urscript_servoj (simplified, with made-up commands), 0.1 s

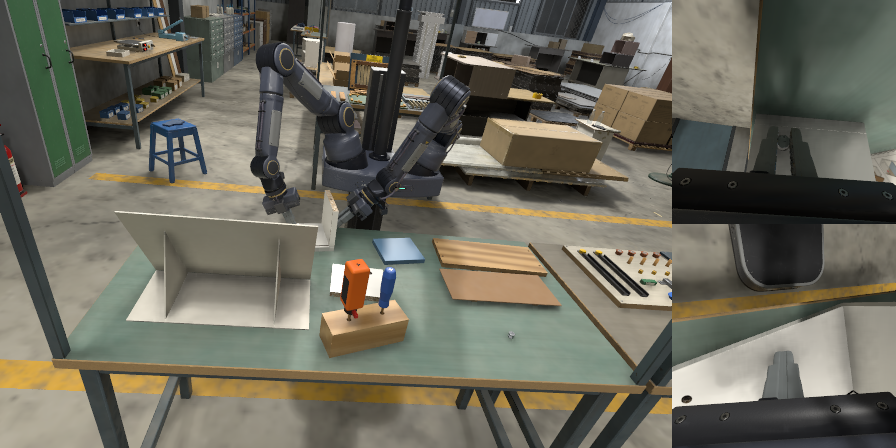R joints 35 41 -3 107 5 38 -41, 356 -325 31, -7 42 -91, 2 91 42, 0. L joints -28 69 6 113 -31 -24 -21, 338 -176 42, 12 -69 -71, 99 17 0, 12. Torso joints 591. Base. Camera 1476 -290 682, -87 8 -49, 4 99 11
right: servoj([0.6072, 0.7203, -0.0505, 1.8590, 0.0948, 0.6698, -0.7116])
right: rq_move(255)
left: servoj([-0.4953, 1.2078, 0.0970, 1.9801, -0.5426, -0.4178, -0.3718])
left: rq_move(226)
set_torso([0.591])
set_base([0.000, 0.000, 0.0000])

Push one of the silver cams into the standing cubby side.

right: servoj([0.6068, 0.7468, -0.0542, 1.8531, 0.0924, 0.6498, -0.7090])
left: servoj([-0.5015, 1.2093, 0.1038, 1.9647, -0.5395, -0.4021, -0.3654])
left: rq_move(255)
set_torso([0.590])
set_base([0.000, 0.000, 0.0001])
